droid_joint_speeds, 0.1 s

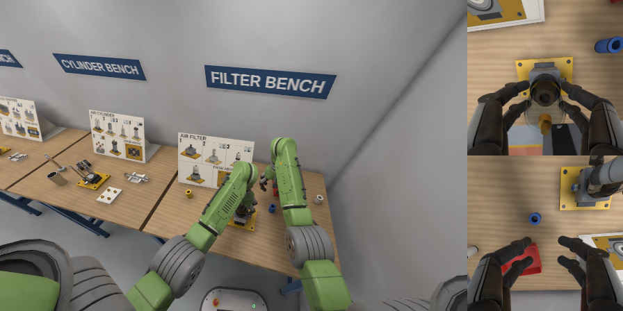R joints -6 -1 70 42 123 144 49, 544 -146 147, 0 0 -100, 17 98 0, 41, tips 18 -29 147, 18 29 147, -18 29 147, -18 -29 147. L joints -29 -19 89 31 135 126 -121, 452 -8 107, 0 0 -100, -26 -96 0, 49, tips 19 32 146, 18 -33 147, -18 -32 147, -18 32 147. Torso joints 833. Base. Camera 115 5 782, 70 5 -71, 7 -100 0

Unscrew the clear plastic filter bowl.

[0.00, 0.00, 0.00, 0.00, 0.00, 0.00, 0.00, 0.67, 0.000, 0.000, 0.000, 0.000, 0.000, 0.000, 0.000, 0.000, 0.000, 0.000, 0.000, 0.000, 0.00, 0.00, 0.00, 0.00, 0.00, 0.00, 0.00, 0.66, 0.000, -0.024, 0.000, 0.000, 0.025, 0.000, 0.000, 0.031, 0.000, 0.000, -0.024, 0.000, 0.000, 0.000, 0.000, 0.00]
